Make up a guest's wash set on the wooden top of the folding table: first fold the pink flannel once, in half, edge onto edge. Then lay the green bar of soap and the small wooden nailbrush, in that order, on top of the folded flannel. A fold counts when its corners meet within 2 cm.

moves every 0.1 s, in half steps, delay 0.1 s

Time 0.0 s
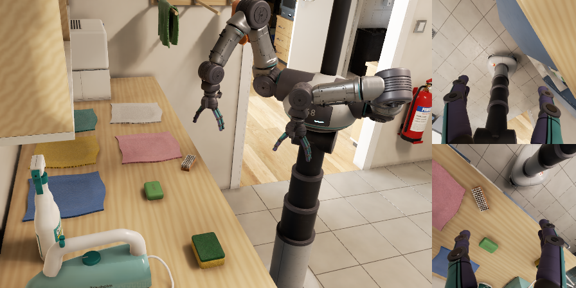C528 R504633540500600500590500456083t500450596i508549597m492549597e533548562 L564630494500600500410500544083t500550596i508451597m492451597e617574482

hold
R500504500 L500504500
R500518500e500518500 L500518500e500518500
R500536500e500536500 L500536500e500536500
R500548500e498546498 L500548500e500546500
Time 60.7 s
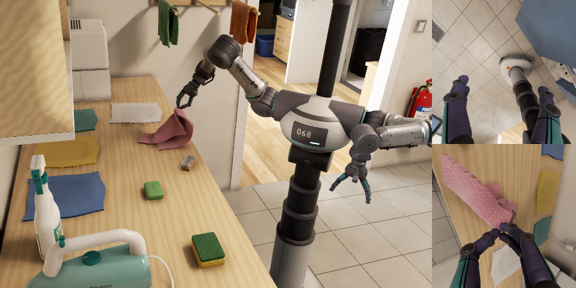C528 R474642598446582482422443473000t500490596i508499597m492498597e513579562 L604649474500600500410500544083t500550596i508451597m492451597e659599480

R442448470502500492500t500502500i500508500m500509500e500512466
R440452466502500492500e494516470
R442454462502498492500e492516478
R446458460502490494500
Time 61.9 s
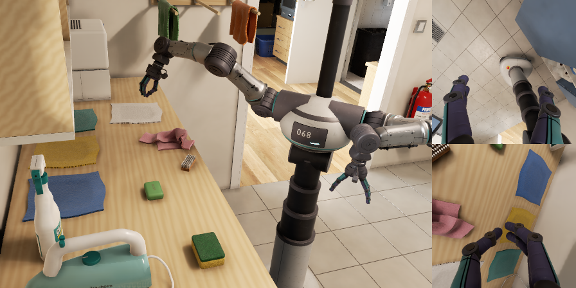C528 R449622568465587465439451438003t500492596i508506597m492507597e511584554 L604649474500600500410500544083t500550596i508451597m492451597e659599480

R514502436498460500500
R518502434500460500500
R518504434500460500500
R518504434500460500500
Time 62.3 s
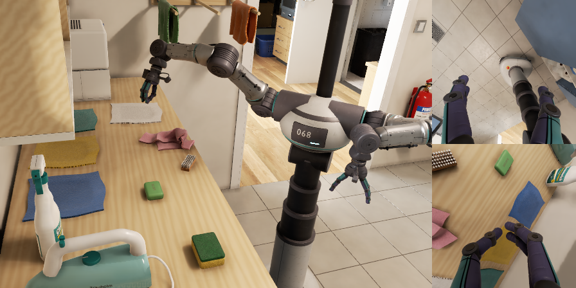C528 R451622556475587457457450425003t500492596i508506597m492507597e513583551 L604649474500600500410500544083t500550596i508451597m492451597e659599480

R518502436500462500500
R516502446500470500500e502508480
R512502460500478500500
R506500478500486500500
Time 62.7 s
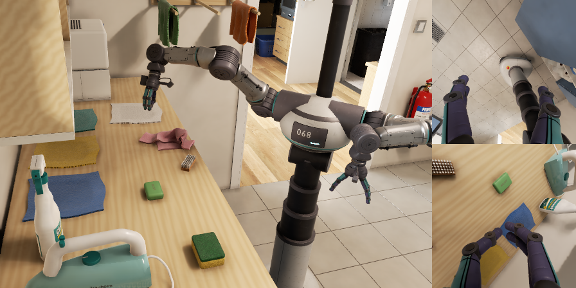C528 R455623542488587452480451416003t500492596i508506597m492507597e514584548 L604649474500600500410500544083t500550596i508451597m492451597e659599480

hold
hold
hold
R510512514506490502500t500498500i500502500m500502500
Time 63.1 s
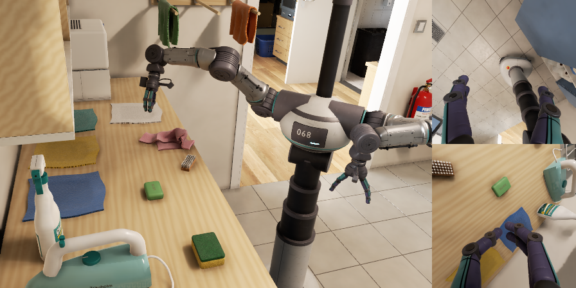C528 R456623540490587451483450415003t500492596i508506597m492507597e514585547 L604649474500600500410500544083t500550596i508451597m492451597e659599480

R522528530512478506500t500495500i500506500m500505500
R534540542518466508500t500492500i500509500m500508500
R540548550520458508500t500489500i500511500m500511500
R544554554522454510500t500488500i500512500m500512500e508500486
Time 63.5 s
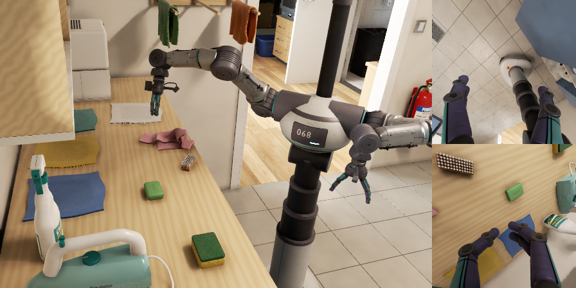C528 R461629547495591459502459409014t500487596i508512597m492512597e515584546 L604649474500600500410500544083t500550596i508451597m492451597e659599480

R544554554524454510500t500488500i500512500m500512500
R546554554524454510500m500509500
R546554554524454510500
R544554554524454510500
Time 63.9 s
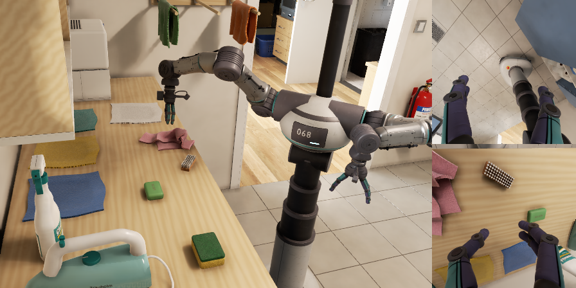C528 R471641558499596473535475410039t500474596i508524597m492525597e517583544 L604649474500600500410500544083t500550596i508451597m492451597e659599480

R544552554524454510500e510478520
R546552556524454510500e512462548
R546554556524454510500e512454580
R544554554524456510500e508460596
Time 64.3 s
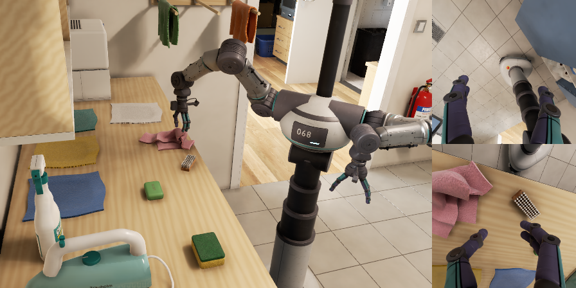C528 R481653570499600491564494424041t500473596i508526597m492526597e519579548 L604649474500600500410500544083t500550596i508451597m492451597e659599480

R540550550522458510500e504476590
R532540540518464510500e498490566
R524530530514474508500e496498542
R514516516508486504500
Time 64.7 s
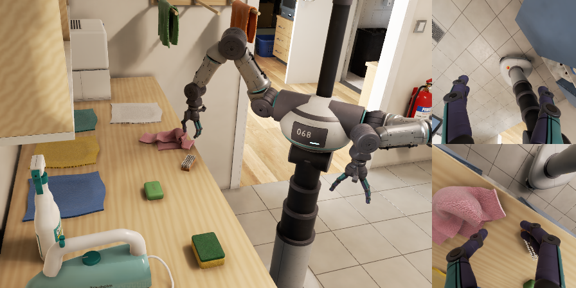C528 R488662580492600503583508445041t500473596i508526597m492526597e520573566 L604649474500600500410500544083t500550596i508451597m492451597e659599480

hold
hold
hold
hold
R492518508504500506500t500502500i500498500m500498500
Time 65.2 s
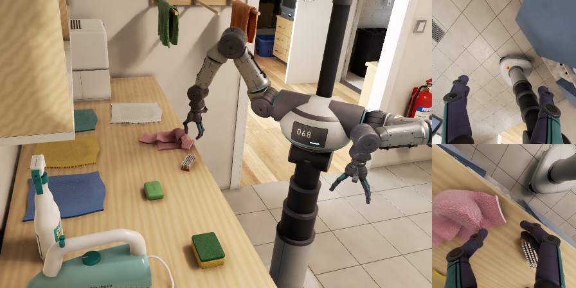C528 R489664581491599505585510448041t500473596i508526597m492526597e520573568 L604649474500600500410500544083t500550596i508451597m492451597e659599480

R484536516506500512500i500499500m500499500
R484540514506500512500t500512498i500491498m500491499
R488534510506500508500t500501500i500499500m500499500
R494528506504500506500t500506499i500495499m500495499
